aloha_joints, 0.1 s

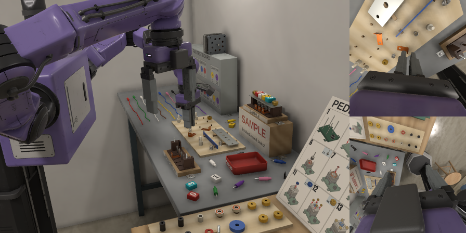R joints 155 54 53 110 87 121 -126, 410 -246 313, 1 0 -100, -76 -65 0, 94. L joints 127 56 45 117 79 82 -7, 450 246 63, 1 -1 -100, -57 -82 0, 13. Torso joints 698. Base. Camera 441 -968 545, -3 94 -35, 100 1 -6
[2.209, 0.971, 0.779, 2.038, 1.376, 1.423, -0.124, 0.14, 2.711, 0.947, 0.928, 1.919, 1.510, 2.113, -2.192, 1.00, 0.698, 0.000, 0.000, 0.000]

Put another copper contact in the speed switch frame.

[2.174, 0.961, 0.776, 2.031, 1.366, 1.389, -0.102, 0.17, 2.710, 0.946, 0.928, 1.917, 1.511, 2.112, -2.192, 1.00, 0.698, 0.000, 0.000, 0.000]
